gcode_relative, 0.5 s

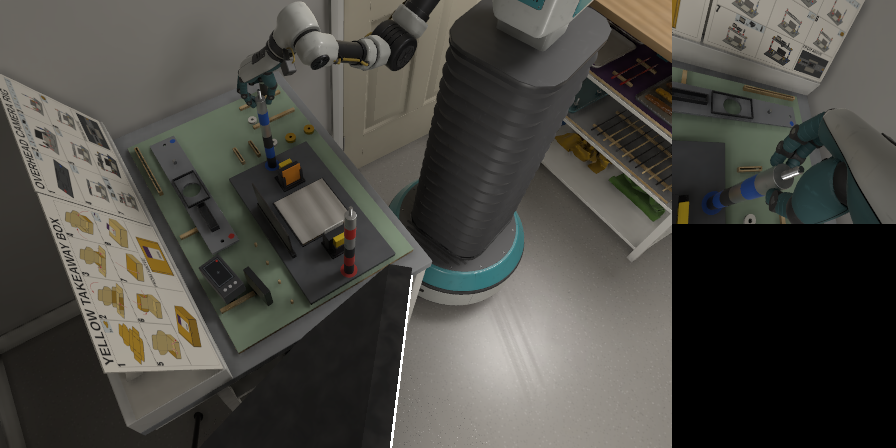R 576 -354 1074, 0 1 -100, 70 -71 -1, 19, tips 14 30 124, 24 63 125, 6 63 125, -10 42 56, -22 42 51. Base. Camera 1094 392 1948, -38 -37 -85, -69 73 -1

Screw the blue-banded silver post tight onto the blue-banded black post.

G91 G1 X0.1 Y-0.3 Z0.3 A-0.3 B0.1 C-19.2 S18.0
M100 (thumb) -2.9 -10.6 2.0
M100 (index) 0.4 3.2 0.7
M100 (middle) 0.0 3.0 0.9
